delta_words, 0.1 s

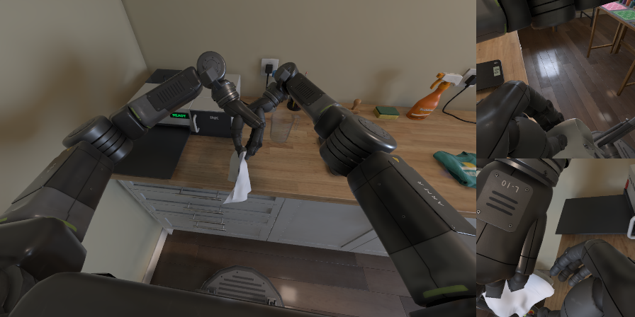R 30 391 402, -10 69 -72, -98 7 20, 44, tips 15 17 124, 21 76 125, 4 76 126, -13 77 122, -28 79 109. L 19 352 308, -9 81 -57, -99 -3 11, 0, tips 14 -37 124, 23 -51 125, 4 -51 126, -12 -47 121, -28 -49 109. Base. Head 8 50. Camera 1478, 0 77 64, 100 0 0

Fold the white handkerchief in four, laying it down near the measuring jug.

R left 8 tipaway 0 open 1t500500500i500500500m500500500r500500500l500500500 L right 1 tipaway 0t503480492i497512495m501508496r500502499l500499500 B500500500
